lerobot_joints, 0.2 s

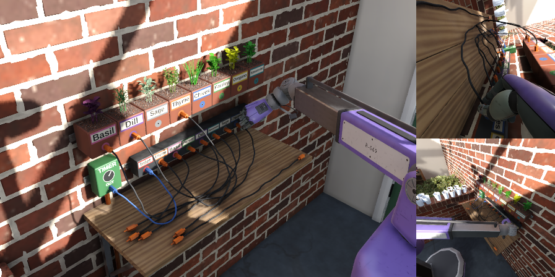R joints 32 81 259 52 -73 -141, 796 -286 88, 61 -7 -79, 11 99 0, 0, tips 17 43 124, 16 65 123, 6 38 87, -8 31 78, -18 32 71. Torso joints 709. Base. Camera -27 817 878, 58 -62 -53, -73 -68 0
{"j1.pos": 31.7, "j2.pos": 81.2, "j3.pos": 258.6, "j4.pos": 51.7, "j5.pos": -73.5, "j6.pos": -140.6, "grip.pos": 0, "thumb_x.pos": 16.6, "thumb_y.pos": 43.3, "thumb_z.pos": 123.7, "index_x.pos": 15.6, "index_y.pos": 65.1, "index_z.pos": 122.6, "middle_x.pos": 5.8, "middle_y.pos": 37.9, "middle_z.pos": 87.4, "ring_x.pos": -8.3, "ring_y.pos": 31.1, "ring_z.pos": 78.1, "little_x.pos": -18.5, "little_y.pos": 31.8, "little_z.pos": 70.8, "t1.pos": 709.2, "forward.pos": 0.0, "left.pos": 0.0, "turn_left.pos": 0.0}

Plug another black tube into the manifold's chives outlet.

{"j1.pos": 31.6, "j2.pos": 81.2, "j3.pos": 259.4, "j4.pos": 51.7, "j5.pos": -73.5, "j6.pos": -140.6, "grip.pos": 0, "thumb_x.pos": 14.6, "thumb_y.pos": 44.1, "thumb_z.pos": 121.8, "index_x.pos": 15.6, "index_y.pos": 60.1, "index_z.pos": 121.6, "middle_x.pos": 6.3, "middle_y.pos": 36.4, "middle_z.pos": 86.5, "ring_x.pos": -8.4, "ring_y.pos": 30.9, "ring_z.pos": 77.5, "little_x.pos": -18.2, "little_y.pos": 32.0, "little_z.pos": 71.1, "t1.pos": 709.2, "forward.pos": 0.0, "left.pos": 0.0, "turn_left.pos": 0.0}
